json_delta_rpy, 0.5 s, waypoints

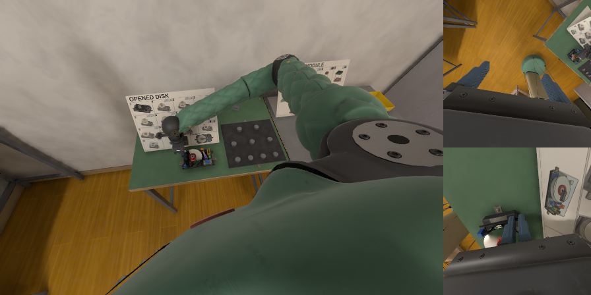R 590 -83 41, 0 1 -100, 92 -39 0, 8. L 549 500 642, 0 0 -100, 0 -100 0, 110. Base. Head -32 58. Camera 121 -32 769, 45 -28 -85, -52 -85 1

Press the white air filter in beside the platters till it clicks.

{"right": {"position": {"x": 0.2, "y": -0.7, "z": 0.6}, "rotation": {"roll": 0.0, "pitch": -0.1, "yaw": 0.0}, "grip": 0.21}, "left": {"position": {"x": -0.4, "y": -0.1, "z": 0.0}}, "head": {"pan": 0.2, "tilt": -0.1}}
